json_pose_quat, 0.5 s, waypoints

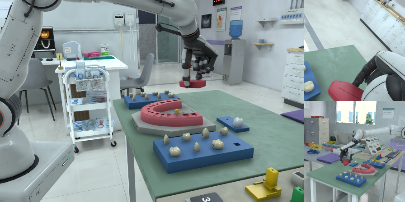R 625 373 112, -6 4 -100, 58 81 0, 32, tips 21 29 176, 21 100 178, 9 64 89, -15 61 79, -31 59 72. Base. Camera 571 -543 301, -12 95 -28, 99 12 -2
{"arm": {"position": [0.625, 0.373, 0.112], "rotation": [0.032, -0.305, -0.952, -0.009], "gripper": 0.032, "thumb": [0.021, 0.029, 0.176], "index": [0.021, 0.100, 0.178], "middle": [0.009, 0.064, 0.089], "ring": [-0.015, 0.061, 0.079], "little": [-0.031, 0.059, 0.072]}, "base": [0.000, 0.000, 0.000]}

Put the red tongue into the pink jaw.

{"arm": {"position": [0.590, 0.282, 0.112], "rotation": [0.066, 0.008, -0.998, 0.012], "gripper": 0.017, "thumb": [0.023, 0.047, 0.173], "index": [0.024, 0.082, 0.174], "little": [-0.030, 0.059, 0.072]}}
